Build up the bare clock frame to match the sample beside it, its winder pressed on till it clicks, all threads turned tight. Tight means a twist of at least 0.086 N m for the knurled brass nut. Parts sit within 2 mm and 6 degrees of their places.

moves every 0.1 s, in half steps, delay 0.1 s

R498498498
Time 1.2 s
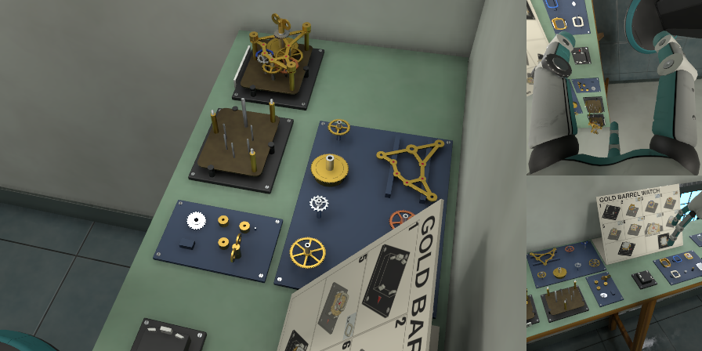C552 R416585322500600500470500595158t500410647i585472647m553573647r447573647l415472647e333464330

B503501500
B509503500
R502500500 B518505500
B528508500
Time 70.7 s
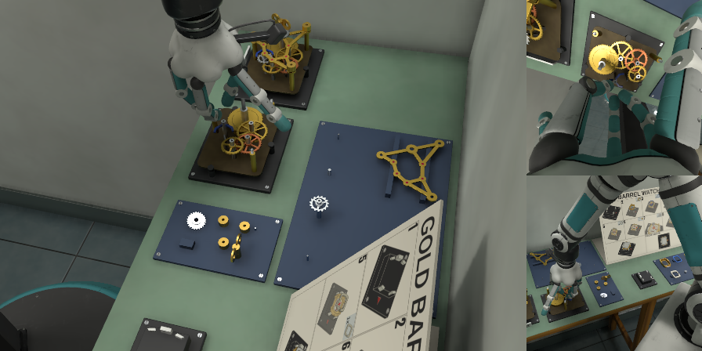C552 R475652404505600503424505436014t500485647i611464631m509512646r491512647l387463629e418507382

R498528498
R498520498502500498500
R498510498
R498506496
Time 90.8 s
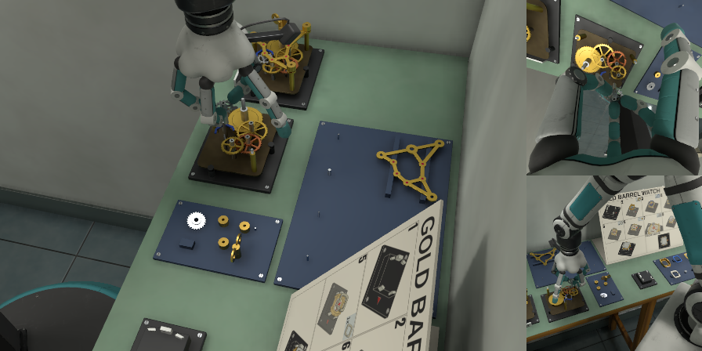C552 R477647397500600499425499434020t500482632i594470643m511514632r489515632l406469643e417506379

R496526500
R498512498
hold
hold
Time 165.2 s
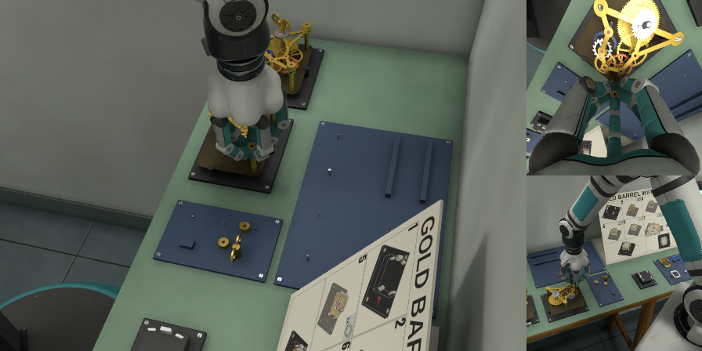C552 R487655387500600500581500441011t500487645i513496645m509511645r493511646l488496645e426512375

R496496498500604500500
R496496498500604500500
R496498498500604500500
R496498498500606500500i494503496m495495496r501492496l505502497
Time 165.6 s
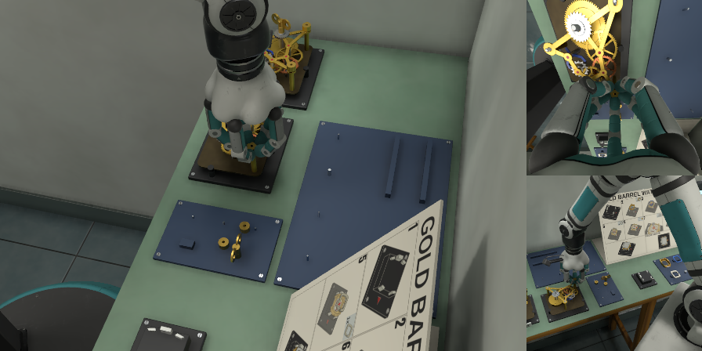C552 R487655387500600500515500401011t500487646i514496646m509510645r494511646l488495645e426512375

R498496498500606500500
R498496498500604500500
R496496498500604500500t500504498i495502497m496497497r501495497l505502497
R496496498500604500500t500502499i498501499m499499499r501498499l502501499
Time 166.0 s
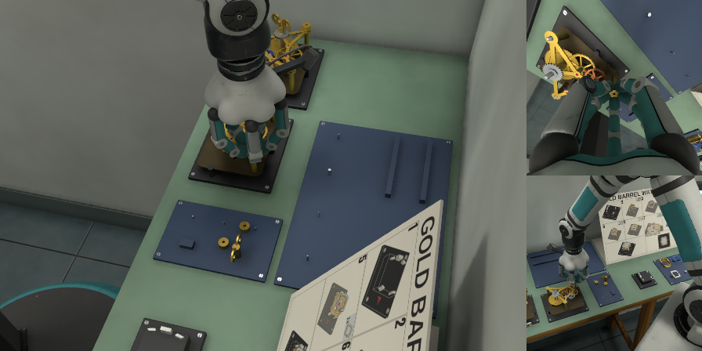C552 R487655387500600500440500420011t500486646i513496645m508510644r493510646l487495645e426512375

R496496498500602500500t500500499i501500500m501500500r500501500l501500500
R498498498500570500500t500500499m501501500l499500500
R498498498500528498500t500500499i501500500m501501500r499501500
Ri501500500m501501500r499501500
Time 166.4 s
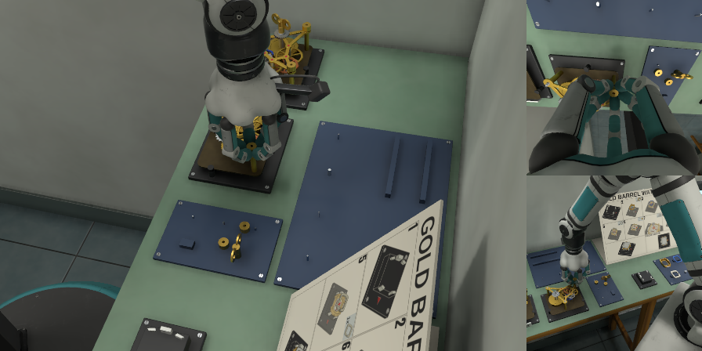C552 R487655387500600500409500459013t500484646i515495646m509511644r493512646l486495646e426512375

Rt500500499
R498498498500496500500t500501500m499500500
R498498498500464500500t500501500
R498498498500424500500
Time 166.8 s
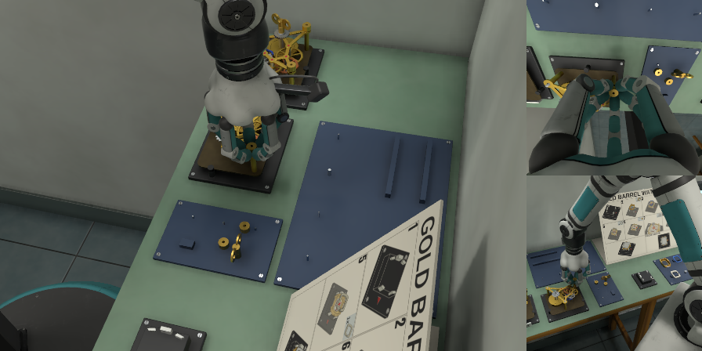C552 R487655386500600500414500450014t500484646i515495646m509511644r492512646l486495646e426511375

R498500498500400500500i499500500m500499500
R498500498500396500500
R498498498500396500500
R498498498500396500500
